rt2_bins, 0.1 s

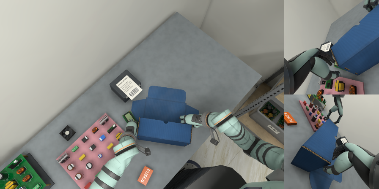R 374 -114 136, 0 0 -100, 82 57 0, 30, tips 12 18 104, 17 61 106, 3 61 105. L 485 107 140, 0 -1 -100, -82 57 -1, 30, tips 13 -18 105, 18 -60 105, 4 -60 105. Base. Camera 321 165 1096, 28 -18 -94, -56 -83 0

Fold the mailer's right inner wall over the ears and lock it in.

0 128 128 128 128 128 128 162 128 128 128 129 128 127 128 128 128 128 128 128 128 128 128 161 128 128 128 128 128 128 128 128 128 129 132 127
